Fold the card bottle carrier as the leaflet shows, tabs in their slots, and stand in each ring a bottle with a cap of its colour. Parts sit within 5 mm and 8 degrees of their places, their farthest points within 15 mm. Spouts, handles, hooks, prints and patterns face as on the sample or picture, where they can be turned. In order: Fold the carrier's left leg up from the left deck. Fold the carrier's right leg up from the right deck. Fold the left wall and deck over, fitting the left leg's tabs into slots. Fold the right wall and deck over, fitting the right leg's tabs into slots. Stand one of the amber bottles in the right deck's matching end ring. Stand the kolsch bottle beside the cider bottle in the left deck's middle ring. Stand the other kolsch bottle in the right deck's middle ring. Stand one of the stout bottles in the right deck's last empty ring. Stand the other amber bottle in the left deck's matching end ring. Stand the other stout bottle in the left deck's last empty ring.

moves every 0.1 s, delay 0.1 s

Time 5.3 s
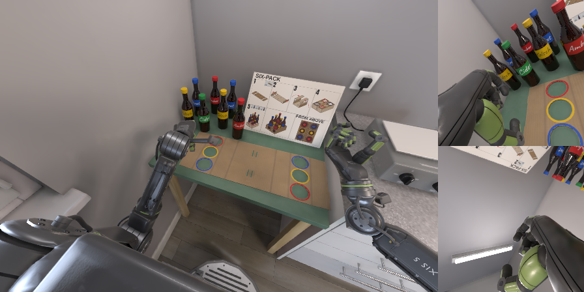C547 R590568329530415543458529586027t516518606i517576608m506544574r490540566l478539559e621595222 L475617368498594535514535407028t516482607i516424608m506456574r490460566l478461559e440630283 E519547

R503504495499491532500 L486499502500481502500e509497510
R503506495499491532500 L491500500500490501500e507499504
R502507495499492533500
R502508495500493533500
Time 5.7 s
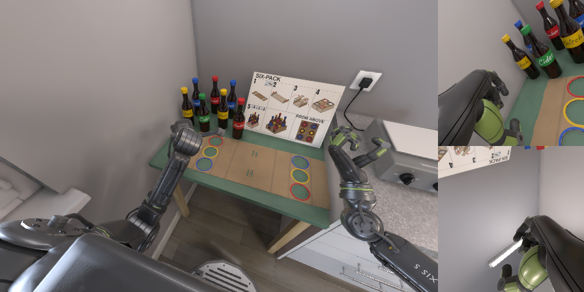C547 R593571327558435549440507580027t516518606i517576608m506544574r490540566l478539559e620597221 L471617369489593534529536411028t516482607i516424608m506456574r490460566l478461559e443629286 E519547

R501510495501494532500 L499499499
R500511495501494533500e494509499
R499511495501495533500
R499511496501496533500
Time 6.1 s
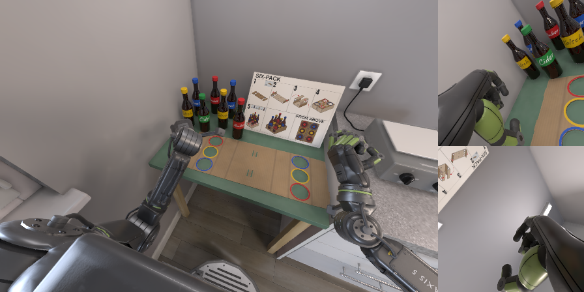C547 R595578326578469555437474573027t516518606i517576608m506544574r490540566l478539559e617601220 L471617369489593534529536411028t516482607i516424608m506456574r490460566l478461559e443629286 E519547

R497513496501496534500
R496513495502497534500
R496513495502499533500e488514502
R495513496502500533500e486515504
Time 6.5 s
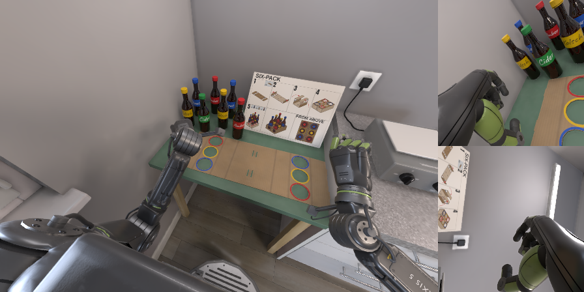C547 R594586324580510559456443569027t516518606i517576608m506544574r490540566l478539559e613607219 L471617369489593534529536411028t516482607i516424608m506456574r490460566l478461559e443629286 E519547

R494513497502501533500e483517504
R494514498503503533500e480518505
R494513499503504533500
R495513500502506533500
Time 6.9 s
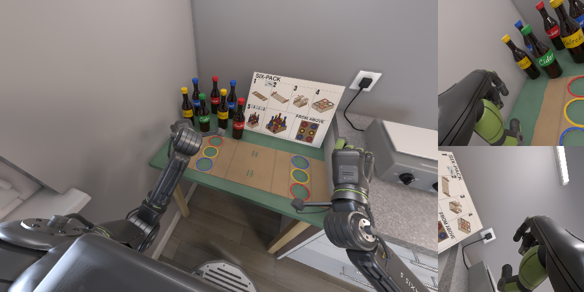C547 R591594324567546559493426567027t516518606i517576608m506544574r490540566l478539559e606615221 L471617369489593534529536411028t516482607i516424608m506456574r490460566l478461559e443629286 E519547

R497513501502508532500
R500514505501511531500
R505516509499514530500e471514525
R512520515495517527500e474509534
